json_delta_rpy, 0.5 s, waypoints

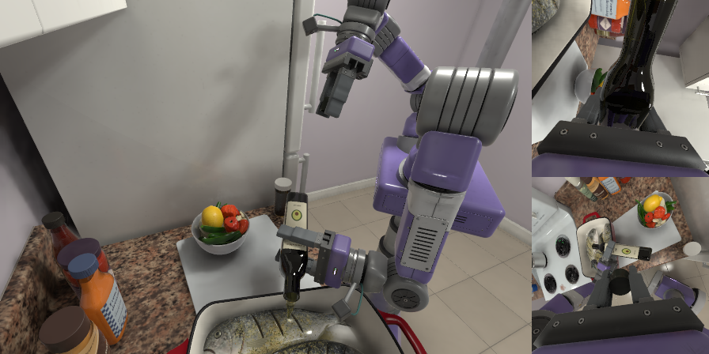R 292 361 400, 13 48 -87, 54 -77 -35, 31. L 317 514 166, 100 0 -1, 1 -3 100, 56. Camera 210 878 567, 32 -78 -54, -92 -39 2

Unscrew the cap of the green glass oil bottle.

{"right": {"position": {"x": -0.4, "y": -0.4, "z": 0.3}, "grip": 0.00}, "left": {"position": {"x": -19.3, "y": 7.2, "z": 0.8}, "rotation": {"roll": -1.1, "pitch": -0.1, "yaw": 0.0}, "grip": 0.50}}
